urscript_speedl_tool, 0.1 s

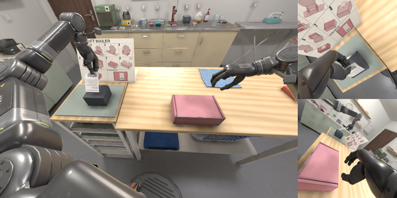R 330 337 388, -33 94 11, -89 -35 30, 34, tips 15 22 124, 24 71 125, 6 71 125, -10 40 66, -22 39 60. L -319 313 491, -5 74 -67, -6 -67 -74, 0, tips 16 -45 122, 23 -56 124, 6 -55 124, -10 -42 59, -22 -41 54. Base. Head 24 44. Camera 1353, -2 74 68, 100 3 0

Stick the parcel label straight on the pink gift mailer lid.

speedl(in_tool([0.000, 0.000, 0.000, 0.00, 0.00, 0.00]), a=5) # right
rq_move(165) # right
set_thumb([0.000, 0.000, 0.000]) # right
set_index([0.000, 0.000, 0.000]) # right
set_middle([0.000, 0.000, 0.000]) # right
set_ring([0.000, 0.000, 0.000]) # right
set_little([0.000, 0.000, 0.000]) # right
speedl(in_tool([0.133, 0.010, -0.004, 0.00, -0.48, 0.53]), a=5) # left
rq_move(255) # left
set_thumb([0.001, -0.011, -0.005]) # left
set_index([-0.003, 0.012, -0.004]) # left
set_middle([0.000, 0.000, 0.000]) # left
set_ring([0.000, 0.000, 0.000]) # left
set_little([0.000, 0.000, 0.000]) # left
set_base([0.000, 0.000, 0.00])
set_head([0.00, 0.00])
